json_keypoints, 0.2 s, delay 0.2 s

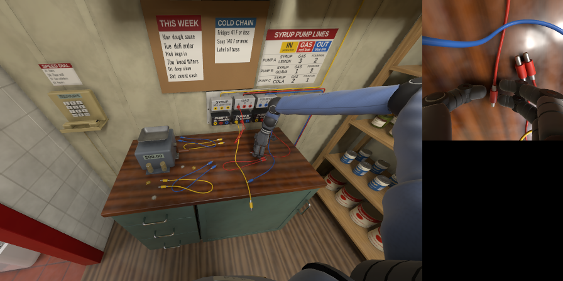R 774 -405 905, -2 15 -99, -95 29 6, 21, tips 0 -23 159, 15 21 160, -15 21 160. Base. Camera 141 -19 1606, 75 -10 -65, -13 -99 0
{"arm": {"points": [775.4, -423.9, 1023.6, 793.3, -411.5, 903.8, 753.8, -399.3, 906.3], "thumb": [0.0, -22.9, 158.5], "index": [15.2, 21.1, 159.9], "middle": [-15.2, 21.0, 159.9]}, "base": [0.0, 0.0, 0.000]}

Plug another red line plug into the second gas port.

{"arm": {"points": [774.4, -424.2, 1018.8, 792.3, -411.9, 899.0, 753.0, -399.4, 901.5], "thumb": [0.0, -23.5, 158.9], "index": [15.2, 20.9, 159.7], "middle": [-15.2, 21.8, 160.1]}}
